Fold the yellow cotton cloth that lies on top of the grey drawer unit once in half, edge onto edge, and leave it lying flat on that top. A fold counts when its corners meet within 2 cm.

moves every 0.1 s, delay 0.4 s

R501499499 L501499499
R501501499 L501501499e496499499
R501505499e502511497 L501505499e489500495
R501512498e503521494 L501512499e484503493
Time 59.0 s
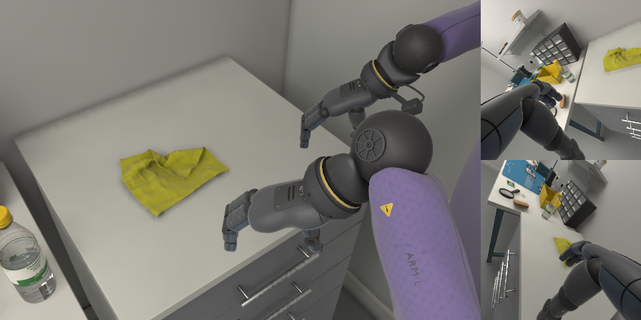C544 R541634401500600499401500511083t517489604i526592607m507592607e631580433 L511615335501600500599499489083t517511604i526408607m507408607e551599263

R501518498e503526494 L501518499e483507492
R501523499e503528494 L501523499501500500500e484509492
R501525499e503528494 L501524499e486511493
R501521499e502525496 L501520499e489512496
R501518499e501523497 L501518499e490512497
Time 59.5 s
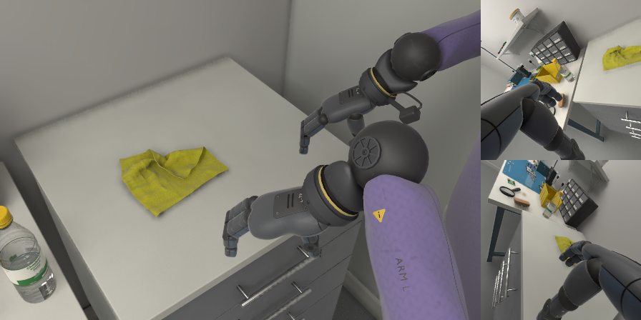C544 R541639400500600499401500511083t517489604i526592607m507592607e631584432 L511620335500600499599500489083t517511604i526408607m507408607e547600261

R501518499e501523497 L501518499e490512498
R501518499e501523497 L501519499e493515499
R501518499e501522498 L501518499e496518500
R501519499e501523497 L501518499e498520500
R501519499e501523497 L501519499e499521500
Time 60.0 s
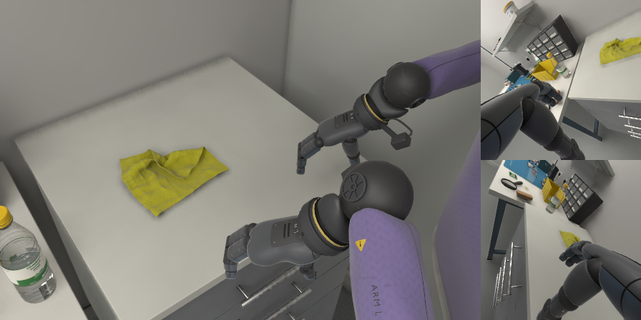C544 R541651401500600499401500511083t517489604i526592607m507592607e633599429 L511633335500600500599500489083t517511604i526408607m507408607e540606258

R501519499e501523497 L501519499e499521500
R501518498e501523496 L501518499e498521501
R501516498e501523497 L501516499e497520501
R501511499e501520498 L501511499e496517501
Re501513497 Le498509501
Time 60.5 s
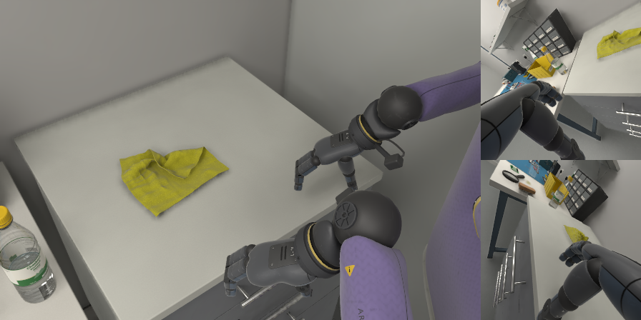C544 R541663401500600499401500511083t517489604i526592607m507592607e634611427 L511644335500600500599499489083t517511604i526408607m507408607e538616258

hold
hold
hold
hold
R492499504t500503501i500497500m500497500
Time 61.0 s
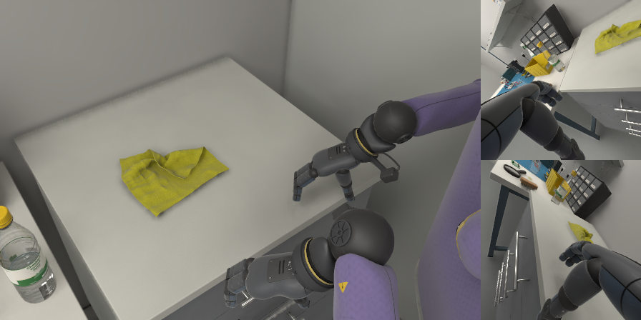C544 R541669401500600499401500511083t517489604i526592607m507592607e634622426 L511650335500600500599499489083t517511604i526408607m507408607e536625258

R481498510500501499500t500511501i500488500m500488500
R471498516500501498500t500511501i500488500m500488500
R463498520500502498500t500513500i500489500m500489500
R459497521500502498500t500511500i500488500m500488500
R459496522500502498500t500512500i500488500m500488500
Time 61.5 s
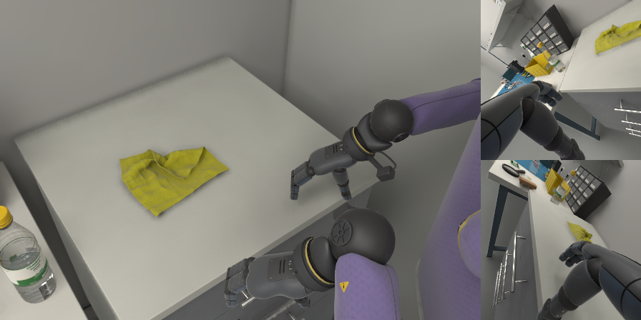C544 R538669402500600499401500511083t517491605i526590607m507590607e633622426 L511650335500600500599500489083t517511604i526408607m507408607e536625258

R458496523500502498500t500513500i500488500m500488500
R458497522500502498500t500504500i500498500m500499500
R458497522500501498500t501514498i500492498m500496499
R459497522500501498500t500502500i500495500m500495500
R461500521500502498500t500502500
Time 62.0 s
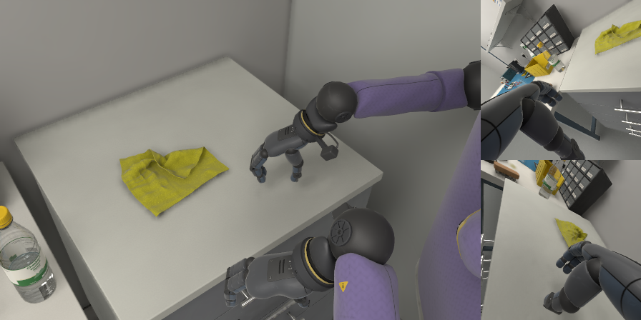C544 R517668414505600499401505514045t517510606i526570607m507570607e613624429 L511650335500600500599500489083t517511604i526408607m507408607e536625258

R465504518500502498500t500509498i500492498m500496499
R475513512t500499500i500499500m500499500
R486520507i500501500m500501500
R495518503t500495501
R500512500
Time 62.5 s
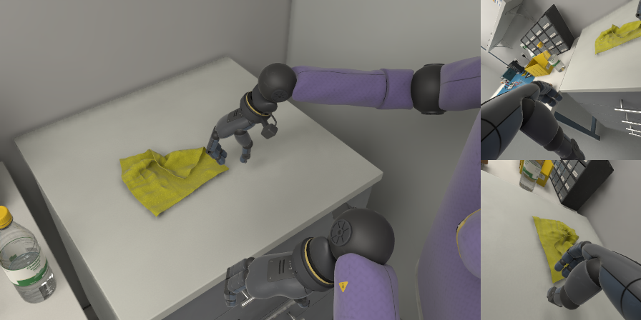C544 R494669427510600498402510517029t517518605i526563607m507563607e590625426 L511650335500600500599500489083t517511604i526408607m507408607e536625258

R501510499
R501508499
R502506499
hold
Ri500503502m500503502
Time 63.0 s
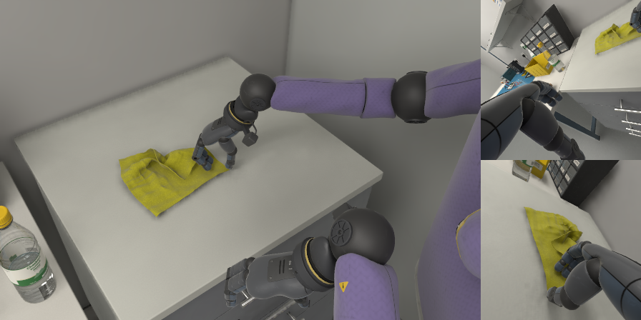C544 R488678430510599498402510518029t517518605i526562606m507562606e581626422 L511650335500600500599500489083t517511604i526408607m507408607e536625258

Ri500504502m500504502
hold
R505506498i500505502m500505502
R512505498i500506502m500506502
R522505497i500506502m500506502
R533506497500499498500
R540506497500498497500
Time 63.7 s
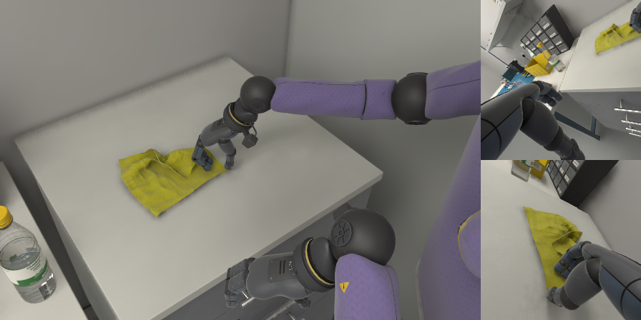C544 R488678430508600498402509518026t517518605i526560606m507560606e581626421 L511650335500600500599500489083t517511604i526408607m507408607e536625258

R544506496500498497500
R544506496500498497500i500499500m500499500
R544506496500497497500i500498500m500498500
R544506496499497497500i500497500m500497500
R541506496499498497500
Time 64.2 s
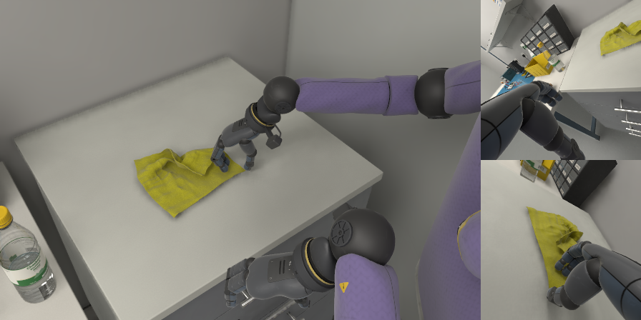C544 R501677429508600499402508516033t517518605i526566607m507566607e592627425 L511650335500600500599500489083t517511604i526408607m507408607e536625258

R537506496500498498500i500498500m500498500
R530506497i500498500m500498500
R523506497
R514506498
hold
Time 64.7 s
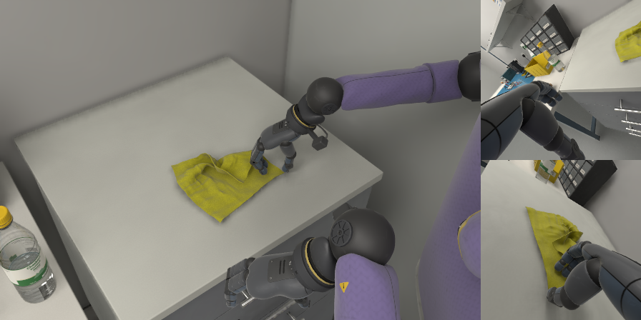C544 R521677428508600499401508512030t517518605i526564607m507564607e612621432 L511650335500600500599499489083t517511604i526408607m507408607e536625258

L501499499
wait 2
R504494498500499498500t500503500i500498500m500498500
R501483497500497500500t500507499i500495499
R485477495500495503500t500503500i500498500
R470480492500492504500t500509498i500493498m500496499
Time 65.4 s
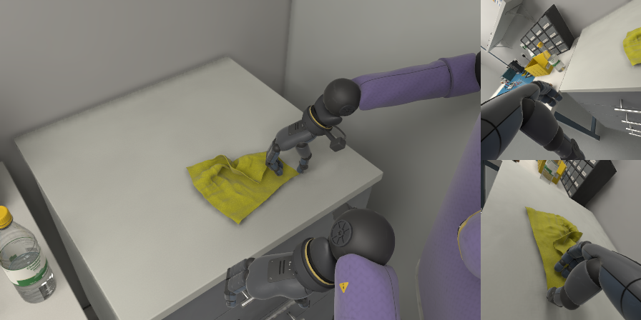C544 R527678427508600499401508511028t517518605i526562606m507562606e620618433 L511650335500600500599500489083t517511604i526408607m507408607e536625258

R461487491500491505500t500499500i500500501m500500501
R461495491500492504500i500501500m500501500
R471505496500494503500t500496501
R482513502500496502500i500501500m500501500
R491516508
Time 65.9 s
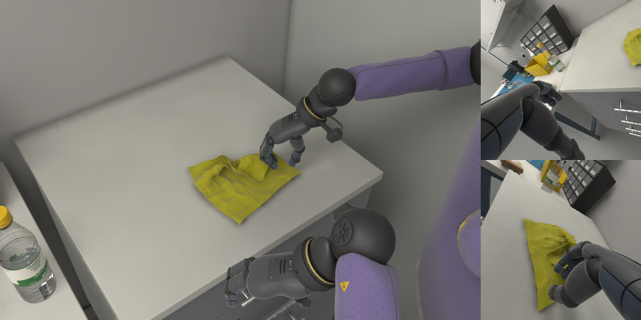C544 R521671426505600500400505503020t517523605i526558606m507558606e615616435 L511650335500600500599500489083t517511604i526408607m507408607e536625258

R494514513
R494507517
R493501520
R494499521
R494498521
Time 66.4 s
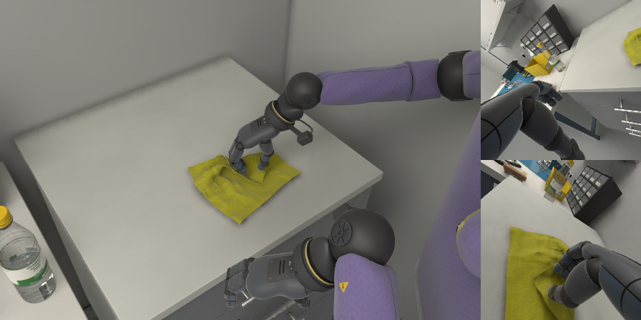C544 R506675426500600500400500493023t517521605i526559606m507559606e603622432 L511650335500600500599500489083t517511604i526408607m507408607e536625258

R493498521
R493499521
R493499521
R493498521
R493498521
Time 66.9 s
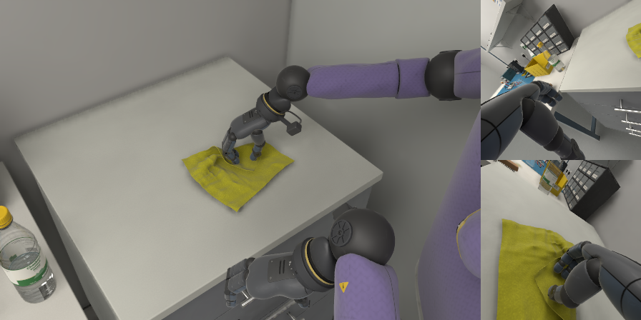C544 R502677437500600500400500493023t517521605i526559606m507559606e597621432 L511650335500600500599500489083t517511604i526408607m507408607e536625258

R493499521
R493499520
R493498521
R493498521
R493497520
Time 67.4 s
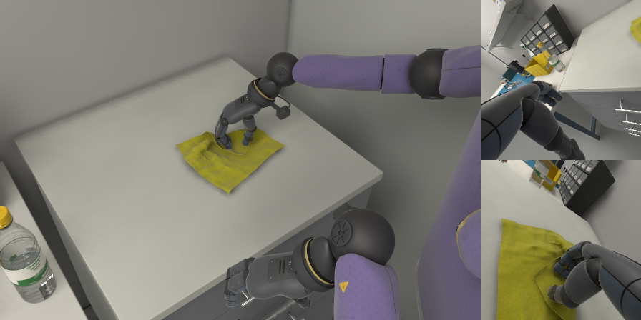C544 R498677450500600500400500493023t517521605i526559606m507559606e589619431 L511650335500600500599500489083t517511604i526408607m507408607e536625258

R494491517
R495484514
R498480509
R500480505
R501487502
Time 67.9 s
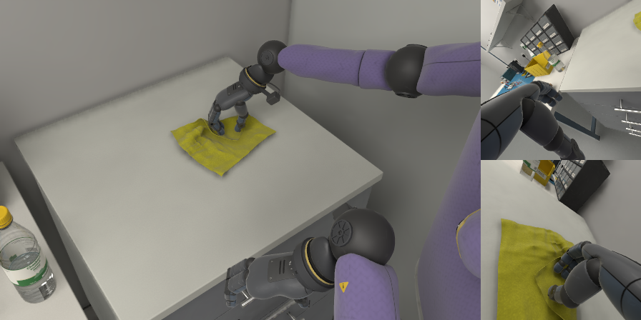C544 R493677462500600500400500493023t517521605i526559606m507559606e576616428 L511650335500600500599500489083t517511604i526408607m507408607e536625258

hold
hold
hold
hold
R502497497
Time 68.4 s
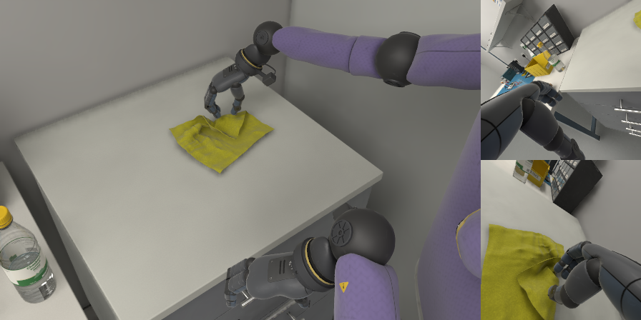C544 R491670467500600500400500493023t517521605i526559606m507559606e572611429 L511650335500600500599500489083t517511604i526408607m507408607e536625258

R503496496
hold
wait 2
R501497497500508500500t500496500i500504500m500504500
R500497496500516500500
R501497496500518500500
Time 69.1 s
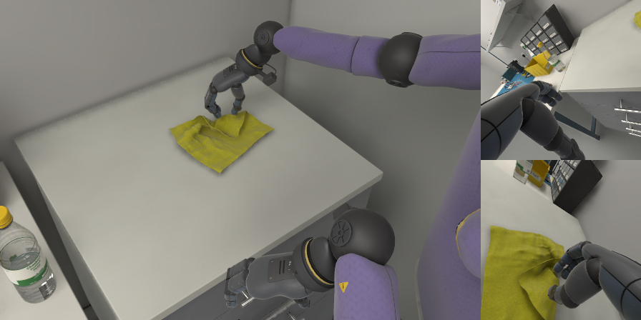C544 R492669467500600500400500493023t517521605i526559606m507559606e574611430 L511650335500600500599500489083t517511604i526408607m507408607e536625258

R500497495500518500500
R500497495500518500500
R500497496500518500500
R500497496499519500500
R500497495499519500500
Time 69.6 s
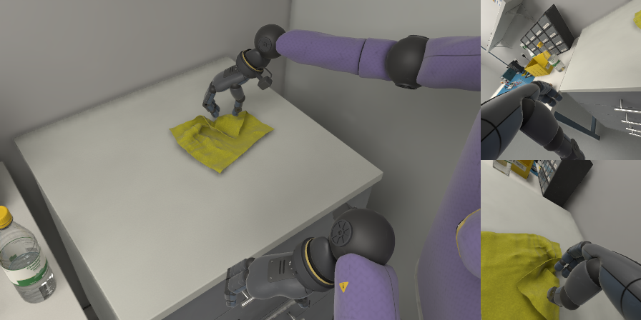C544 R492669466501600500401501512030t517518605i526563606m507563606e579614431 L511650335500600500599500489083t517511604i526408607m507408607e536625258

R500498495500518500500
R500497495500518500500
R500497495500518500500
R500497496500519500500
R500497496499519500500
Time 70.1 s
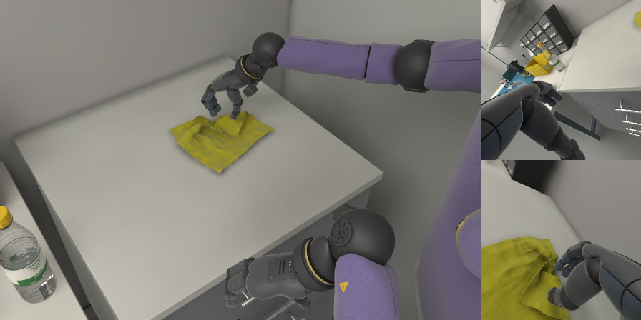C544 R491669464501600499411501545030t517517605i526563606m507563606e582616431 L511650335500600500599499489083t517511604i526408607m507408607e536625258

R500497496499518500500
R500497495500518500500
R500497495500518500500
R500498495500518500500
R501497495500518500500
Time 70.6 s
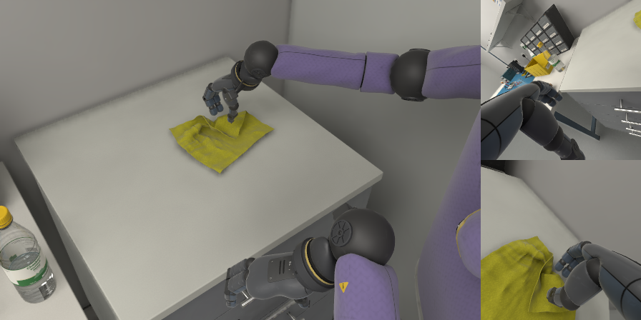C544 R490668462501600498431502573030t517517605i526563606m507563606e580619428 L511650335500600500599500489083t517511604i526408607m507408607e536625258

R501497495500518499500
R500498495500518499500
R500497496500518500500
R500497495500518500500
R500498495500518499500
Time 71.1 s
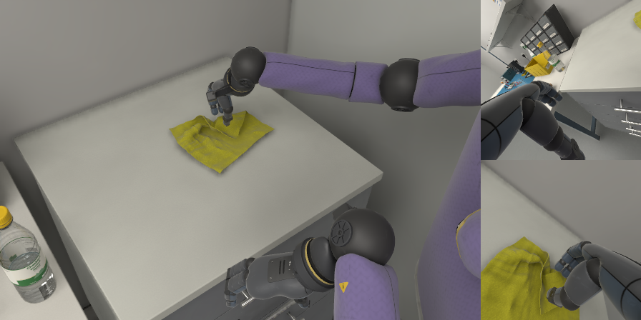C544 R490667460500600498460502592030t517517605i526563606m507563606e575621423 L511650335500600500599500489083t517511604i526408607m507408607e536625258

R500498495500517499500
R501501496500512500500
R501506498500508500500
R501512499
R501515498
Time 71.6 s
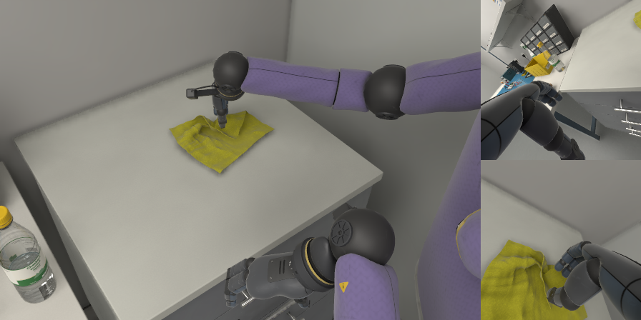C544 R489667458500600497494503600030t517517605i526563606m507563606e566620417 L511650335500600500599500489083t517511604i526408607m507408607e536625258

R502516499
R502514499
R501507498
hold
R501498499
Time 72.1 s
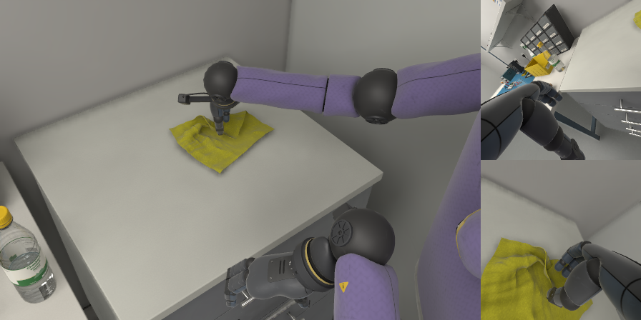C544 R489672457500600497508503600030t517517605i526563606m507563606e561620413 L511650335500600500599500489083t517511604i526408607m507408607e536625258

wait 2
R501499499t500506500i500495500m500495500
hold
R502499499i500495500m500495500
R502500499t500504500i500495500m500495500
Rt500503500i500495500m500495500
